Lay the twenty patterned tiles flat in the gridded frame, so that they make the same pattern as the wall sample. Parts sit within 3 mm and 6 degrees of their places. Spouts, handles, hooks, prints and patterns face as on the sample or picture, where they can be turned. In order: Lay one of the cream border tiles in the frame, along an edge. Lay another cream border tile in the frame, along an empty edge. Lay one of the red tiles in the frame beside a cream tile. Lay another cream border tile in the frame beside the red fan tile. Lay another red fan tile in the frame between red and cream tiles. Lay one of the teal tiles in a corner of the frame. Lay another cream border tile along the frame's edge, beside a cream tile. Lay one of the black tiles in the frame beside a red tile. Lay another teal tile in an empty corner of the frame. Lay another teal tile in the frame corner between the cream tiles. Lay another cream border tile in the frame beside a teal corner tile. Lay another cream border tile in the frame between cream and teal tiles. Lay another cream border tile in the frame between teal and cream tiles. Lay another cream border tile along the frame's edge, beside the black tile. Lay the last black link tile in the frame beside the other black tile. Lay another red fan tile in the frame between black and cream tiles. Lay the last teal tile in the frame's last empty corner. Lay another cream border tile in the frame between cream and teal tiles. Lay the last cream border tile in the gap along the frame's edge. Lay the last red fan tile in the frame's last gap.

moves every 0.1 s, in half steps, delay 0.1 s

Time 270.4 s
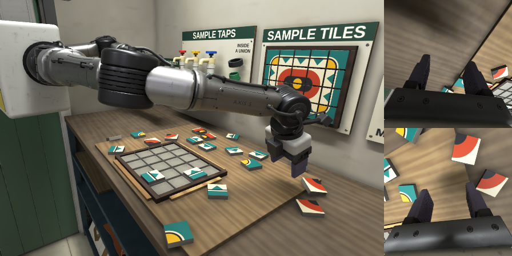C519 R568569383530592527533517407060e475513361 L458560515500600500572500431060e392498561

R588512495516548499500
R564514495513536498500
R537516496506522499500
R515514497
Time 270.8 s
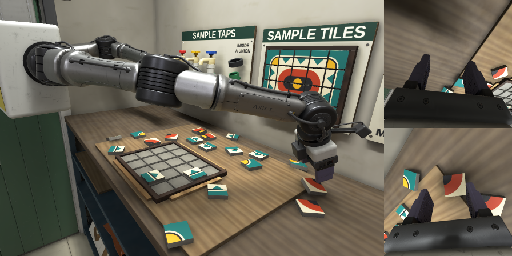C519 R583572382537589527507526404060e485517376 L458559515500600500572500431060e392498561

R505508497
hold
hold
hold
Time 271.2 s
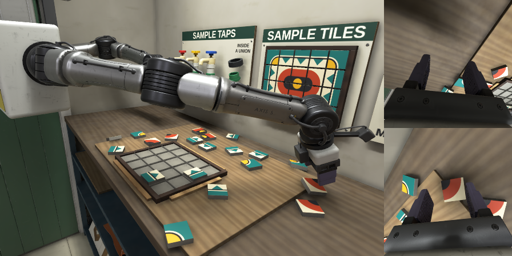C519 R583573382538589526506526404060e486518378 L458560515500600500572500431060e392498561

R500514500
R500526500502500500500
R500530502
R500528500
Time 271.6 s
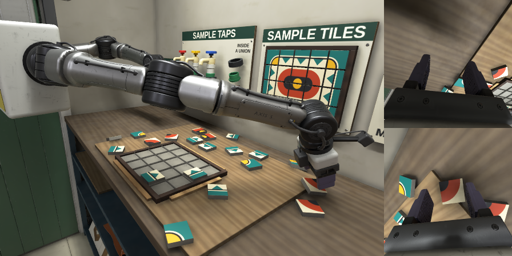C519 R583577382537589527506527404060e486520379 L458560515500600500572500431060e392498561

R500522500
R500516500
R500510500
R500506500500500500479
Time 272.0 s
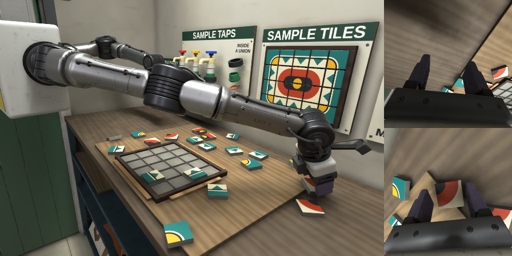C519 R583581382538589527506527404060e487522381 L458560515500600500572500431060e392498561

R500504500
hold
R500502500
hold
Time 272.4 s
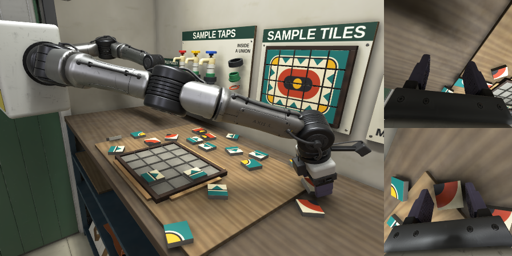C519 R583581382538589527506527404050e487522381 L458560515500600500572500431060e392498561

hold
hold
R500494500
R500486500500500500492
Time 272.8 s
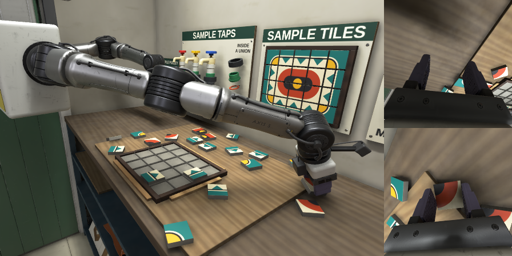C519 R583581382537589527506527404047e487522381 L458560515500600500572500431060e392498561

R498468500
R492450501498496500500
R475442504494482501500
R455446510491468503500
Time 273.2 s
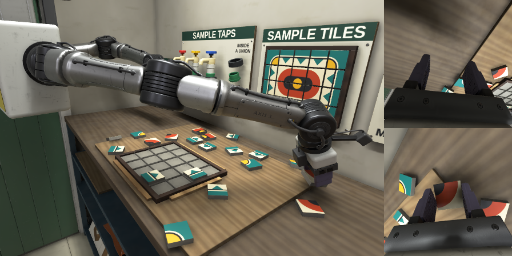C519 R581572382536589527511525404047e484517374 L458559515500600500572500431060e392498561

R434464517489456502500
R417482520487444502500
R409496520489438502500
R407500522491434503500e452498449
